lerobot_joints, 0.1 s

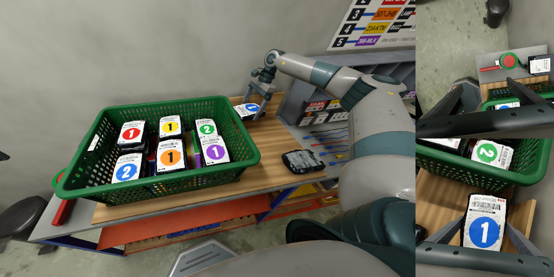R joints 92 57 -90 76 -75 87 -72, 661 -438 153, 0 26 -97, 100 1 0, 120. L joints 129 75 -106 119 -71 104 -52, 443 435 296, 0 0 -100, 99 -12 0, 128. Torso joints 626. Base. Head -18 46. Camera 131 -25 593, 66 -22 -72, -31 -95 0
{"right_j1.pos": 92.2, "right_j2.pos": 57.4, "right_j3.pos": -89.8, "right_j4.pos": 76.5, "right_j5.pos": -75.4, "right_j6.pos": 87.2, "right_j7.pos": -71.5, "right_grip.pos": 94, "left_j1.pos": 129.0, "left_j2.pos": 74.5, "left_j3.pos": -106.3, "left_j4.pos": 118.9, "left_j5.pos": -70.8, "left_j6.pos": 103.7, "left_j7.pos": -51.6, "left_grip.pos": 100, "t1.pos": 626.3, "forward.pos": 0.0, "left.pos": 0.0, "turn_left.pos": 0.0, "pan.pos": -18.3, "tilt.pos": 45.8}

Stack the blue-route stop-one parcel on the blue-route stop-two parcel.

{"right_j1.pos": 98.3, "right_j2.pos": 56.6, "right_j3.pos": -89.1, "right_j4.pos": 76.2, "right_j5.pos": -73.5, "right_j6.pos": 93.2, "right_j7.pos": -68.6, "right_grip.pos": 86, "left_j1.pos": 128.9, "left_j2.pos": 74.6, "left_j3.pos": -106.3, "left_j4.pos": 119.1, "left_j5.pos": -70.9, "left_j6.pos": 103.6, "left_j7.pos": -51.6, "left_grip.pos": 100, "t1.pos": 627.6, "forward.pos": 0.0, "left.pos": -0.1, "turn_left.pos": 0.0, "pan.pos": -18.1, "tilt.pos": 45.8}
